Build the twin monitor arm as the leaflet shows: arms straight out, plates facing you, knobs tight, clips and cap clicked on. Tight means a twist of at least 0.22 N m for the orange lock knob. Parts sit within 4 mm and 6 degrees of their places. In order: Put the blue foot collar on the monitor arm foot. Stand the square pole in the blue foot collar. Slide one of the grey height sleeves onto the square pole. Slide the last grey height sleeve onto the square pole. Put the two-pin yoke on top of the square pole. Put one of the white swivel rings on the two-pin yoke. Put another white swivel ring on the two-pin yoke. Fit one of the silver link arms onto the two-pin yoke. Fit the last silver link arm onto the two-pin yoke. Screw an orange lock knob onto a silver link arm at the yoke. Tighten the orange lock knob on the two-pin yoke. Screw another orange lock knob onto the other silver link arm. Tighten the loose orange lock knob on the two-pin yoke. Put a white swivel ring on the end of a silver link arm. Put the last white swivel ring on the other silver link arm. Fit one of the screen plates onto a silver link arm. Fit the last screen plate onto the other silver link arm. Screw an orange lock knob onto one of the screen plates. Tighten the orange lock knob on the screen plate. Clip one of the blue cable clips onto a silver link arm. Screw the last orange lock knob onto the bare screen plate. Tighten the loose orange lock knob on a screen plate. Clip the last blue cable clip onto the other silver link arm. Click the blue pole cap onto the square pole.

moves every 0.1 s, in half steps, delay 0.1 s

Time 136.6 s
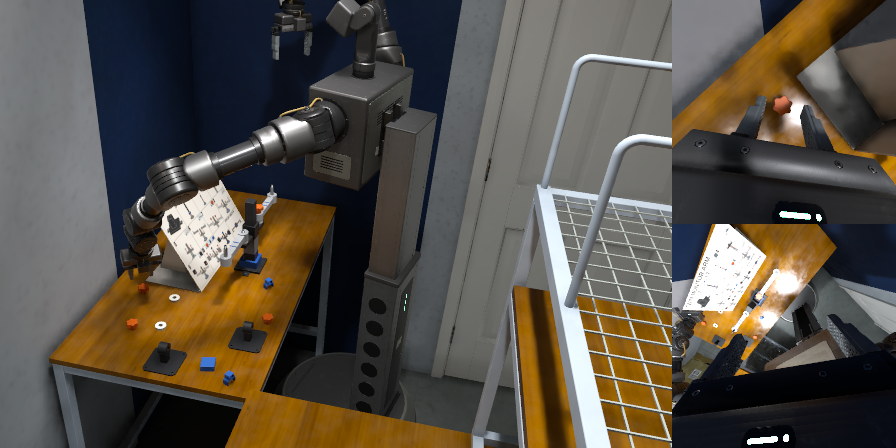C530 R475636739500600500577500564110e531567780 L371788648483591539591499542047e413677592

hold
hold
hold
hold
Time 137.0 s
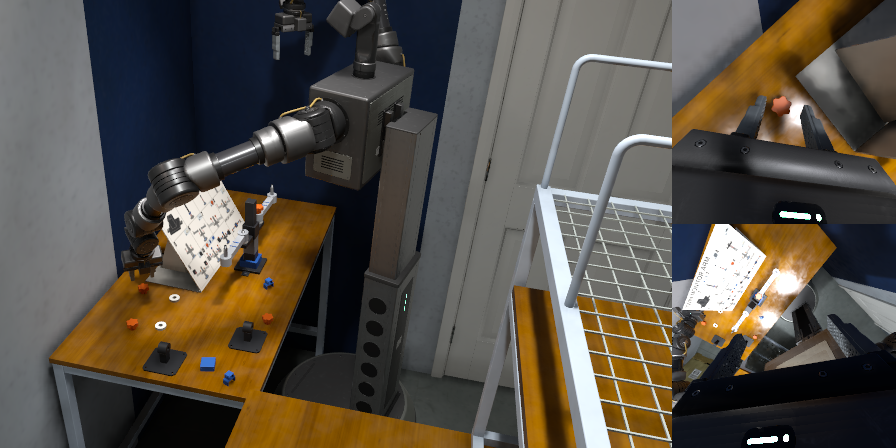C530 R476636739500600500577500564110e531567780 L371789648482590539591500542047e413678593

L502512502
L502524502
L502542500
L498550500
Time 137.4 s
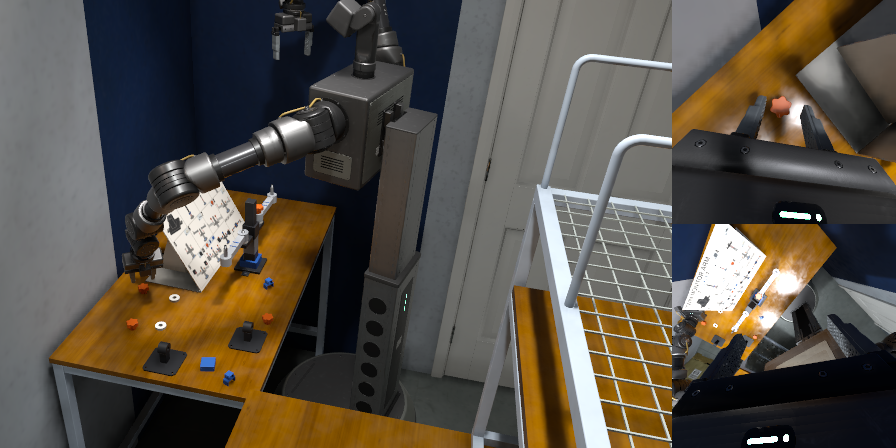C530 R476636739500600500577500564110e531567780 L371792649483590539591500541047e413680594

L500548500
L500534500500500502460
L500516500500500502460
L500504500500500500460
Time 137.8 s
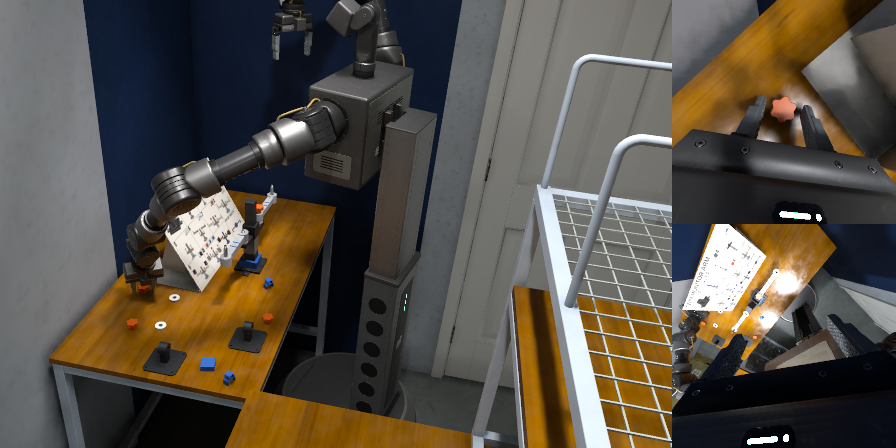C530 R475636739500600500577500564110e531567780 L371800649482590539591500541047e414686598

L500500500500500500500
hold
L500500500
L500500500500500500461
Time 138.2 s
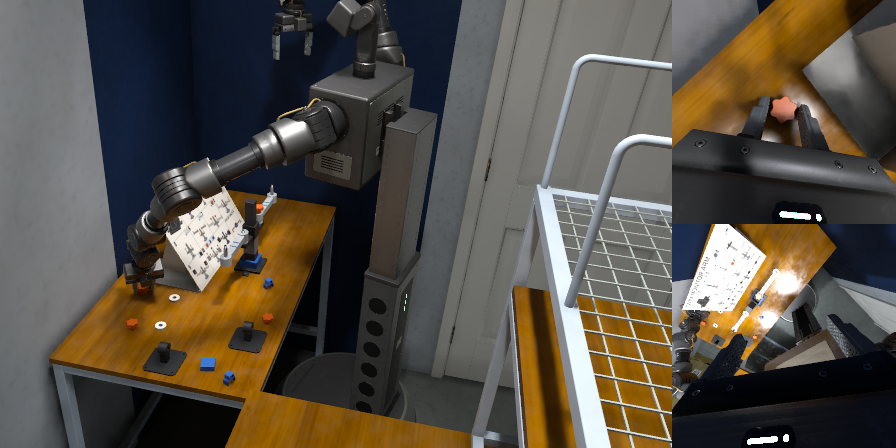C530 R476636739500600500577500564110e531567780 L371800649482590539591500541034e414687599

hold
L500496500
L500482500
L502462500498498500500
L519434496497486494500
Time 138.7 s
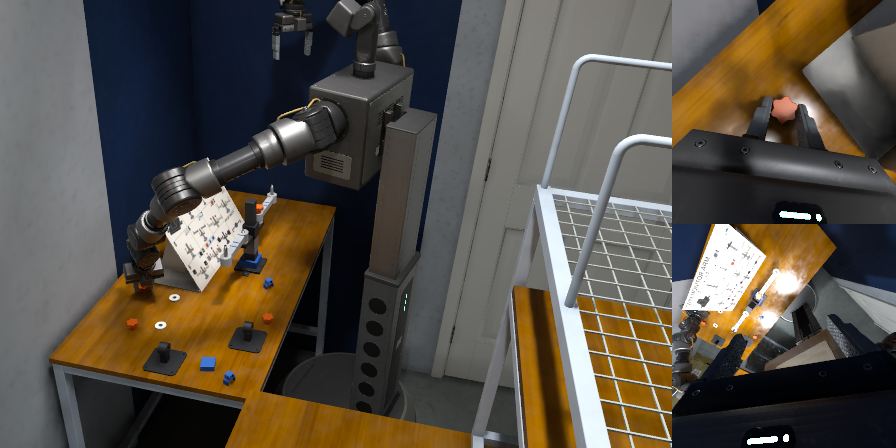C530 R476636739500600500577500564110e531567780 L371799649482590539591500541032e414686598

L543414492495472487500
L570404487492452481500e510428441
L592406484490436477500e514436447
L602410483488428477500e515444455
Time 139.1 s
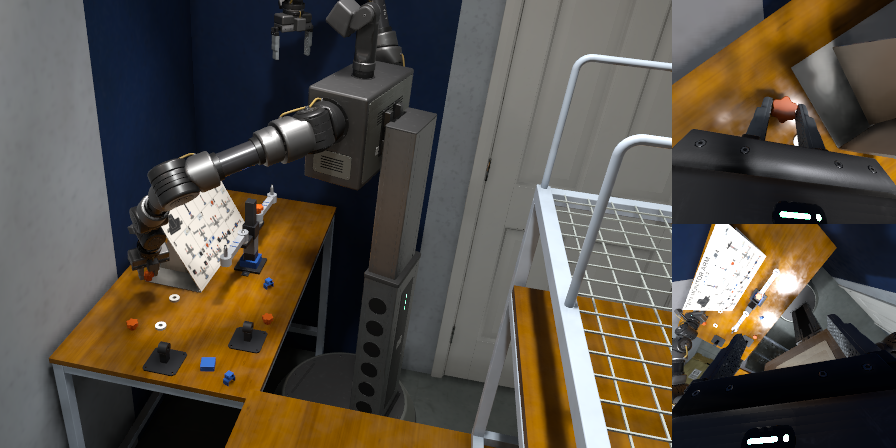C530 R475636739500600500577500564110e531567780 L378785647482593533582496557032e415675589

L606412483486424478500e512454465
L604416487486422480500e501462488
L597422492486422482500e484462514
L592434502485424486500
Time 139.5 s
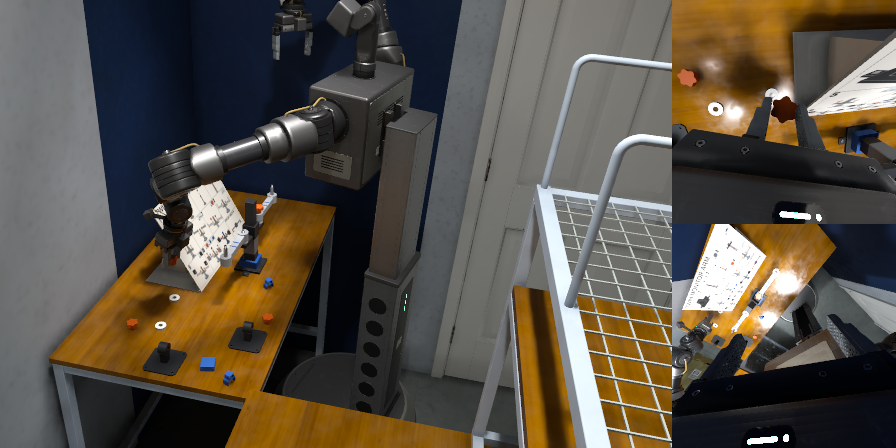C530 R476636739500600500577500564110e530567780 L398767644483597517544492589032e417665581

L587440513485424490500
L580452523485424494500
L575460532484424498500e438470648
Re500500502 L572468542484424502500e440450689
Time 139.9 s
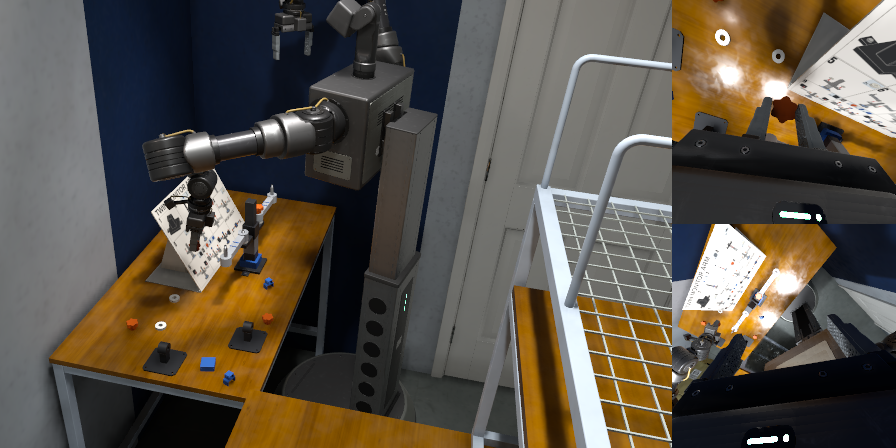C530 R476636739500600500577500564110e531567780 L415756646485599501496498600032e410660593

Re498500502 L569474550483426504500e453438714
L566480557483424508500e478448727
L566486563483422510500e505456724
L565490571484422514500e526470710
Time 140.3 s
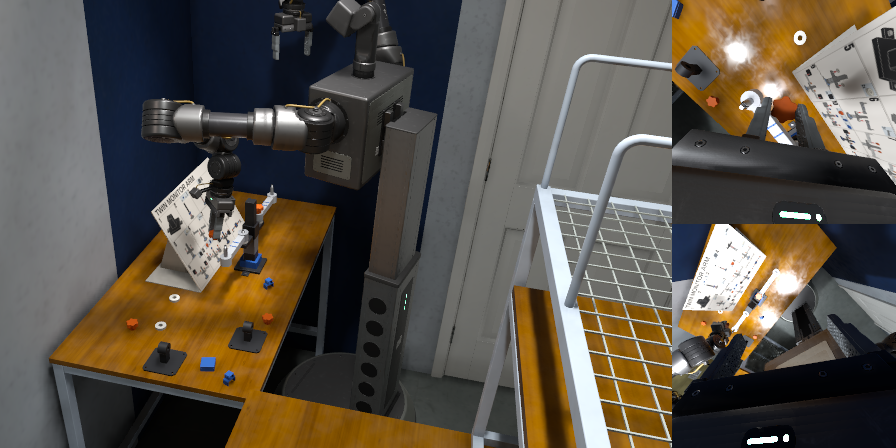C530 R475636739500600500577500564110e530567780 L428750655486598484448507585032e401650631

L562494575484424518500
L560500577484426520500e551502662
L555506572486430521500e563496643
L540516557490448517500e551502604
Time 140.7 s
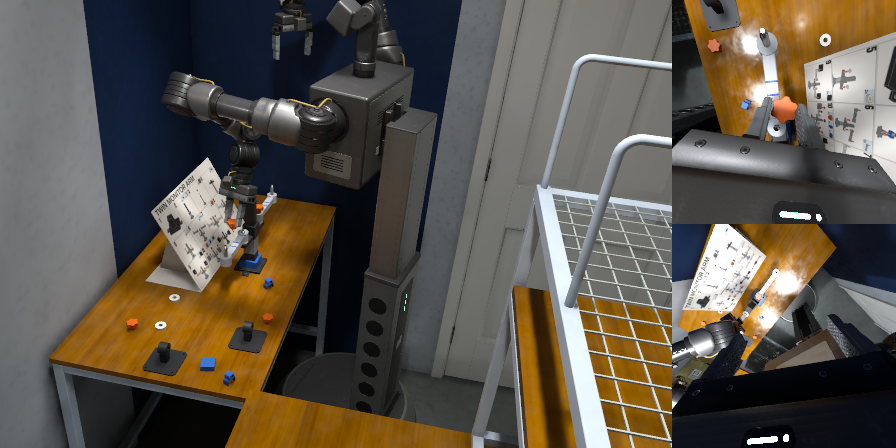C530 R476636739500600500577500564110e530567780 L439749669488594467413506549032e407647668

L523528531495472510500
L509528509498488504500
hold
L498504498
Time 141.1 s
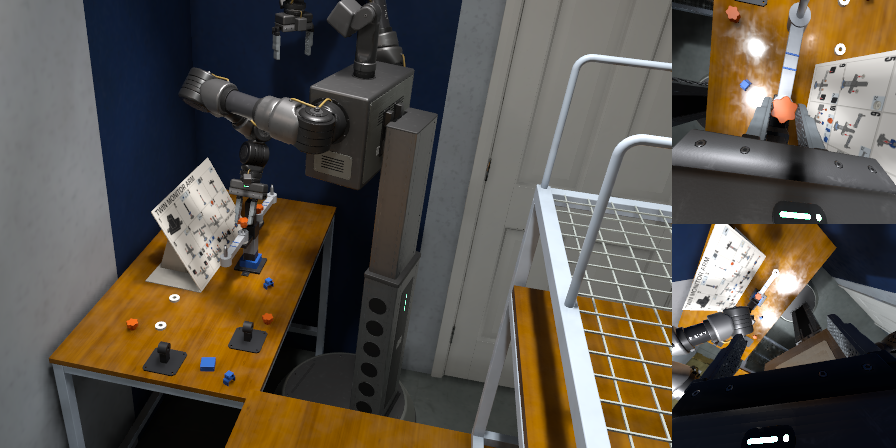C530 R476636740500600500577500564110e531567780 L445753677489591459403500526032e414650682

hold
hold
hold
L500506500
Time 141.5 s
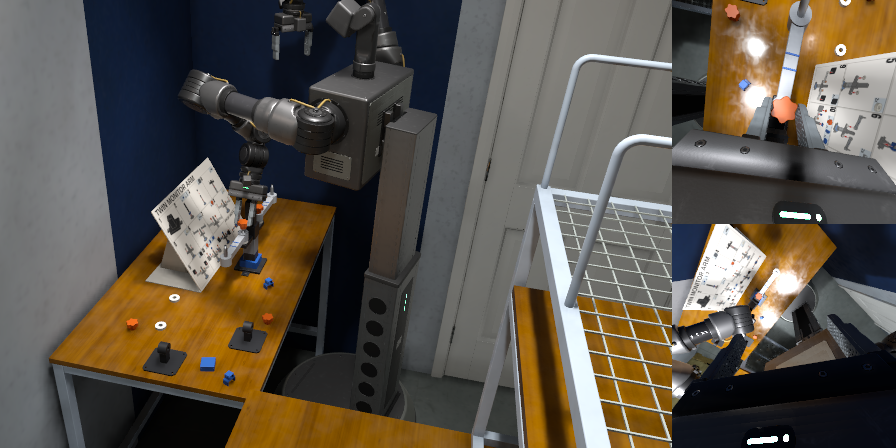C530 R476636739500600500577500564110e530567780 L445754677489591459403500525032e414650682

L498512498
L498516498
L498514500
hold
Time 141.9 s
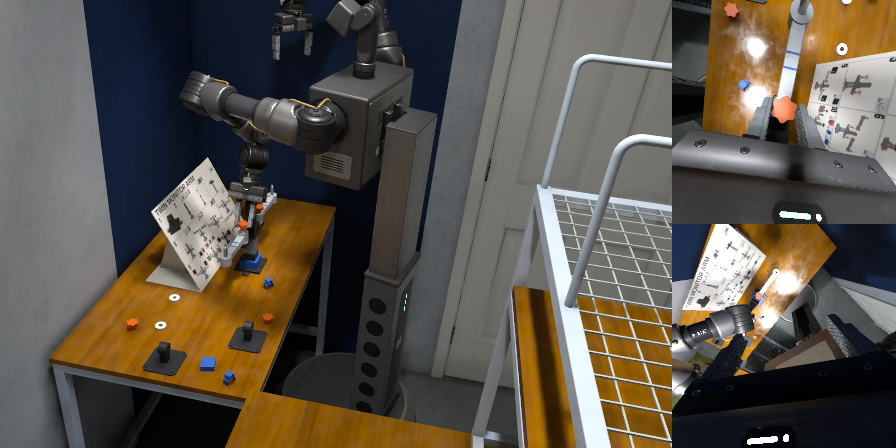C530 R476636739500600500577500564110e531567780 L445756676489591459403500525032e414652682

hold
hold
hold
hold
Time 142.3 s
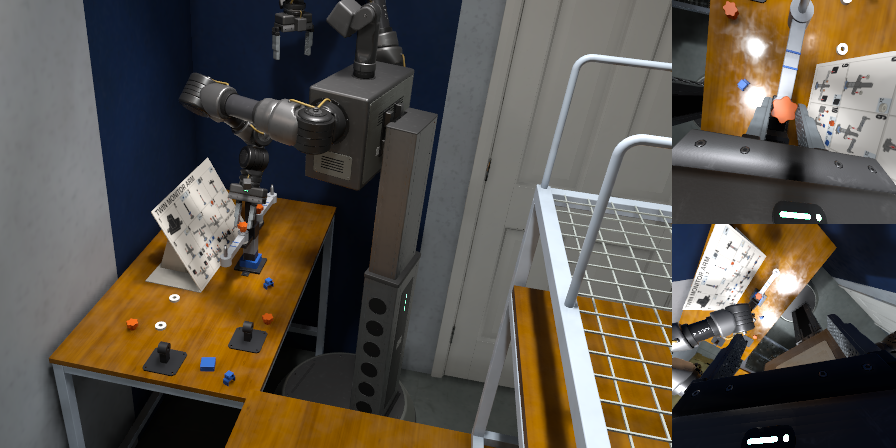C530 R476636739500600500577500564110e530567780 L445756676489591459403500525032e414653683

L500502502500500500514
hold
hold
L500502500
L500502498502500498500
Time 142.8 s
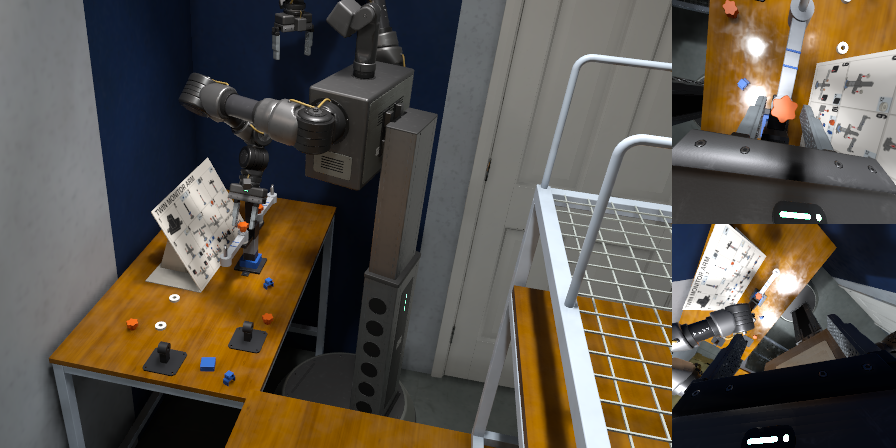C530 R476636739500600500577500564110e530567780 L445757677489591459403500526046e414653683

L500502498508500497500
L500502500519500496500
L502502502533500491500
L502504500541500488500
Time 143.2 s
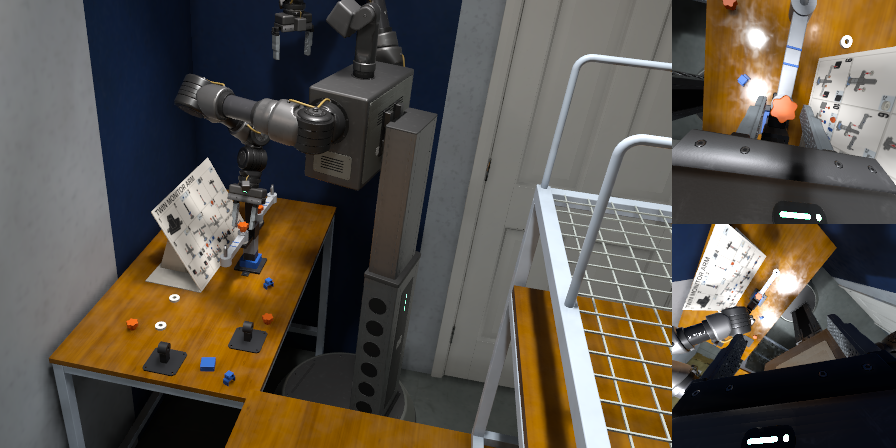C530 R476636739500600500577500564110e531567780 L445757677491594467403500526046e412652679

Re500498500 L502502500548500487500e447524358
L502502500541500490500
L500502500531500493500
L500502502519500496460
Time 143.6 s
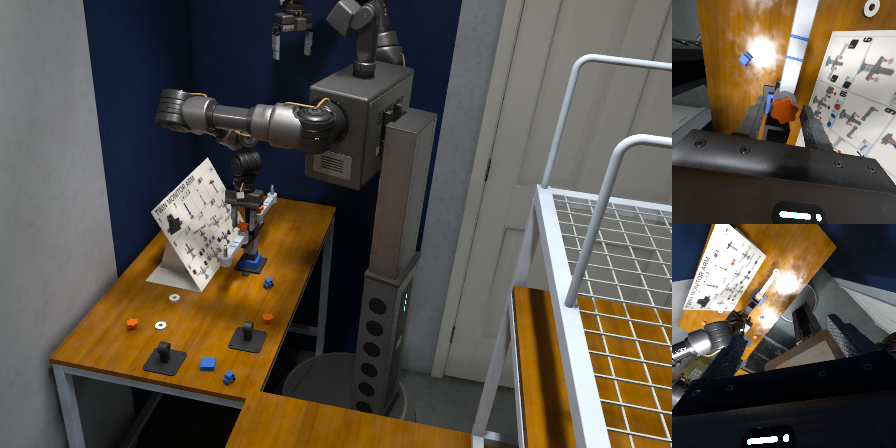C530 R475636739500600500577500564110e531567780 L445758677498600494403500526046e403655656

L502500502508500497460
L502498502502500498460
L502498502500500500467
hold
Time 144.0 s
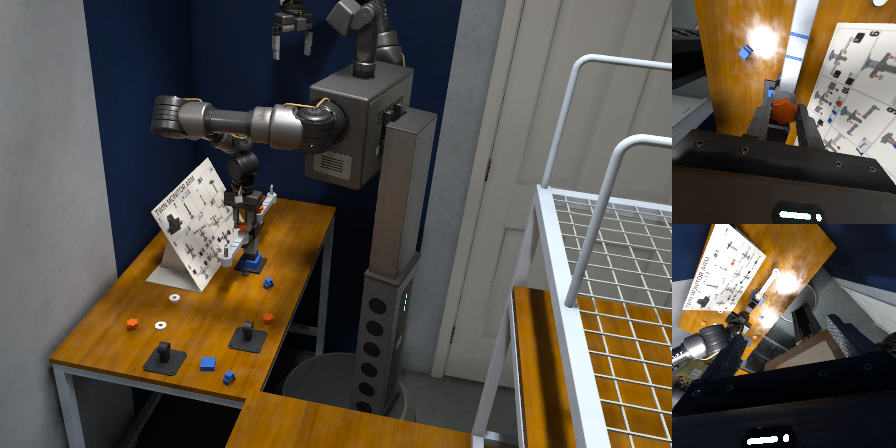C530 R476636739500600500577500564110e531567780 L445758677500600500403500526032e402657647

hold
L500500500500522500500
L500500502500562500500
L500500502500596500500
